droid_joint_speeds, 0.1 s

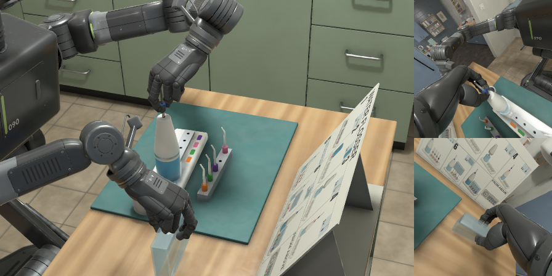R joints 114 44 -91 95 -104 69 -136, 603 -180 108, 0 0 -100, 98 19 0, 28, tips 15 24 124, 24 67 126, 6 67 125, -10 43 56, -22 42 51. L joints 112 25 -74 71 137 -93 -48, 470 38 221, -18 -8 -98, 33 93 -14, 3, tips 15 -38 124, 24 -56 125, 5 -57 125, -10 -43 56, -22 -42 51. Torso joints 181. Base. Camera 1083 -901 954, -39 70 -60, 89 45 -4

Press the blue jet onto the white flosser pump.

[0.00, 0.00, 0.00, 0.00, 0.00, 0.00, 0.00, 0.86, 0.000, 0.000, 0.000, 0.000, 0.000, 0.000, 0.000, 0.000, 0.000, 0.000, 0.000, 0.000, 0.000, 0.000, 0.000, -0.05, 0.02, 0.00, 0.06, -0.03, 0.04, 0.00, 1.00, 0.000, 0.000, 0.000, 0.000, 0.000, 0.000, 0.000, 0.000, 0.000, 0.000, 0.000, 0.000, 0.000, 0.000, 0.000, 0.000, 0.000, 0.000, 0.00]
